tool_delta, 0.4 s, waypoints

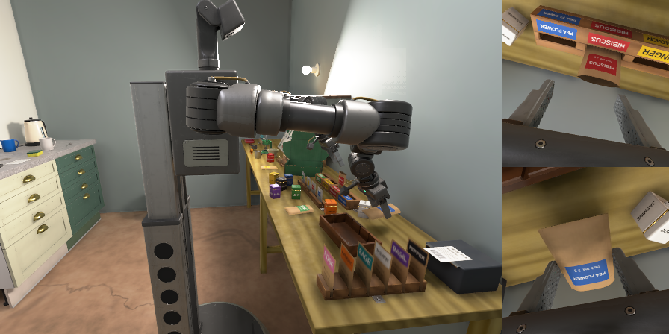R 454 397 819, 49 86 15, -16 -8 98, 64. L 394 303 1120, 50 87 -6, -4 10 99, 75. Base. Camera 483, 0 28 96, 100 1 0

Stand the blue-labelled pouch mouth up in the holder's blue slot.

R502563438478479476499 L498445430536513506457 B500500501
